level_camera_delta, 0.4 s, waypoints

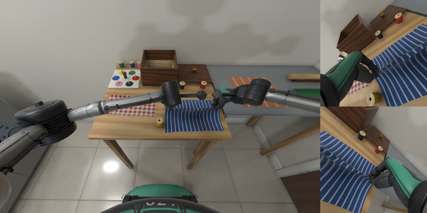R 265 447 355, 0 100 -1, -2 1 100, 0, tips 15 37 125, 24 49 125, 5 48 125, -10 40 60, -21 39 54. L 46 448 352, 0 100 0, 2 0 -100, 0, tips 15 -36 124, 24 -47 125, 7 -48 126, -10 -41 63, -21 -40 56. Base. Head 0 45. Camera 500, 0 78 62, 100 0 0

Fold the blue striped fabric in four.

R500494499500500500500t501515495i498495498m500495497r500501497l500501498 L500493499500500500500t502488496i498506498m498507497r500500496l500500497 B500500500 E500500
